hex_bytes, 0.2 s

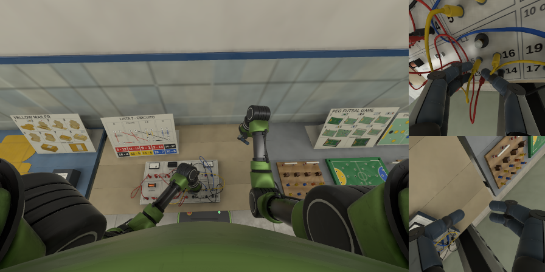R 261 767 349, 40 86 -31, 76 -50 -41, 39, tips 0 -29 130, 12 28 131, -12 28 131. L -98 947 146, -35 93 -8, 86 29 -42, 14, tips 0 16 146, 12 -16 146, -12 -14 147. Base. Head 0 62. Camera 1024, 0 88 47, 100 0 0

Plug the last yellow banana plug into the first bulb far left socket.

800800800800800800B008008008008008008008008008007F07D57CD786814814F318007E97FF8007F2808800800800800800800800800
